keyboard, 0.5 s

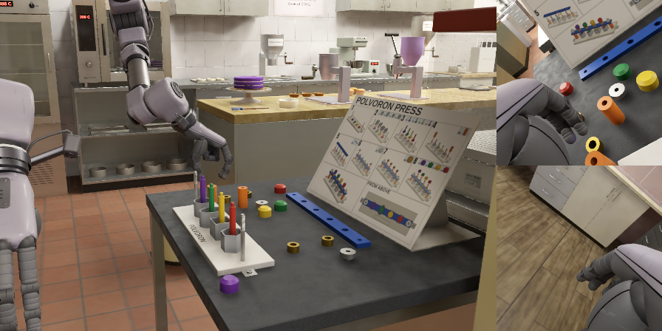R -245 273 466, 0 100 0, 36 0 -93, 96, tips 15 -12 123, 26 105 124, 5 106 125, -16 106 122, -40 102 103. L -90 317 1125, 0 100 0, -90 0 -44, 43, tips 15 -18 124, 23 -76 125, 5 -76 125, -11 -40 66, -27 -38 59. Base. Camera 397, 0 25 97, 100 0 0

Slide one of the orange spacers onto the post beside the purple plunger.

L> f17 w1 x4 thumb 0 -3 0 index 0 2 0 middle 0 1 0
